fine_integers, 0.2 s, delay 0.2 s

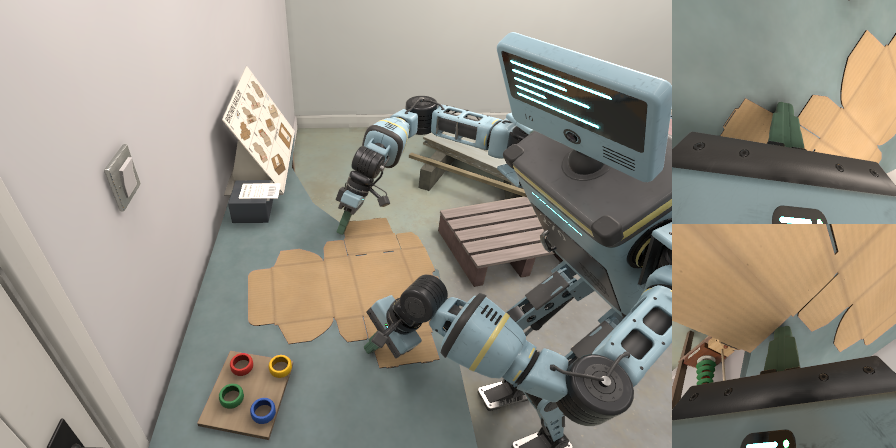R 586 -325 16, 42 13 -90, 53 77 36, 0. L 655 76 17, 38 -27 -89, 23 -90 37, 0. Base. Camera 906 652 864, -23 -74 -63, -95 31 -2
58601,-32538,1639,8855,25998,3758,0,65529,7563,1657,27311,4228,4893,0,0,0,0

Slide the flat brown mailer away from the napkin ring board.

55355,-31965,1444,8880,26103,3756,28,62409,8235,1541,27531,4357,4191,0,-13,5,-2
